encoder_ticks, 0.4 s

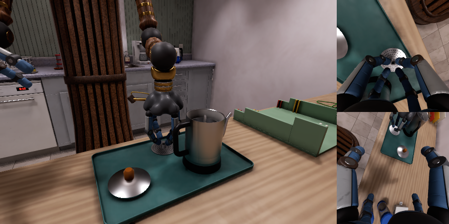R joints 38 18 -33 92 49 -101 22, 659 -190 250, 8 62 -78, 96 -25 -10, 195, tips 0 -110 179, 109 0 179, 0 109 179, -109 0 179. L joints 35 14 -47 79 10 -89 30, 613 222 45, -1 0 -100, -95 -32 1, 27, tips 0 23 178, 23 0 178, 0 -23 178, -23 0 178. Torso joints 654. Camera 1147 48 363, -88 31 -36, 33 94 0
2485,2247,1676,3093,2606,904,2297,195,0,-110,179,109,0,179,0,109,179,-109,0,179,2443,2203,1518,2944,2161,1040,2386,27,0,23,178,23,0,178,0,-23,178,-23,0,178,654

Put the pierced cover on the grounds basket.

2485,2247,1676,3094,2606,903,2297,195,0,-110,179,109,0,179,0,109,179,-109,0,179,2439,2200,1520,2919,2157,1074,2383,28,0,23,178,23,0,178,0,-24,178,-24,0,178,654
